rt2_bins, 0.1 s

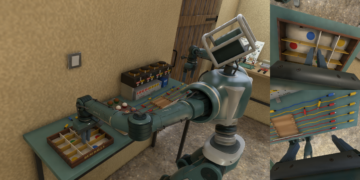R 357 -302 177, 0 -1 -100, 0 -100 1, 110. L 423 550 46, 0 0 -100, 1 100 0, 14. Base. Camera -226 1010 731, 56 -69 -45, -74 -67 10

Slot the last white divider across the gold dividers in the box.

0 128 128 128 128 128 128 0 126 113 135 128 128 118 224 128 128 128
